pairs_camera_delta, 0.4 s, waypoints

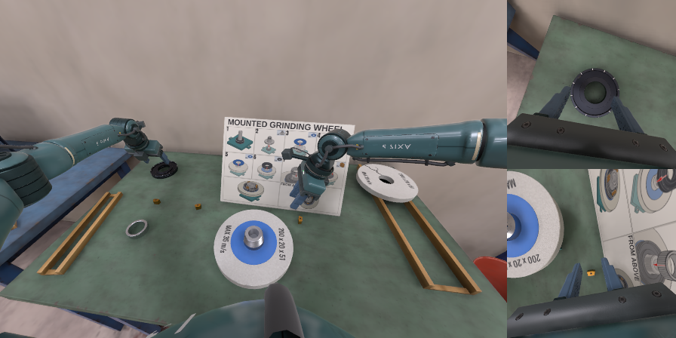R 124 92 526, -29 72 63, 13 -63 77, 36. L -410 -35 731, -1 45 89, 100 5 -1, 76. Base. Camera 493, 0 -78 -62

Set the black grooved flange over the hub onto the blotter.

R: position x=+0 y=+0 z=+0 | L: position x=-3 y=+3 z=+13 rotation rx=+0.8 ry=-0.6 rz=-1.9 | base forward=+0 left=+0 turn_left=+0.0
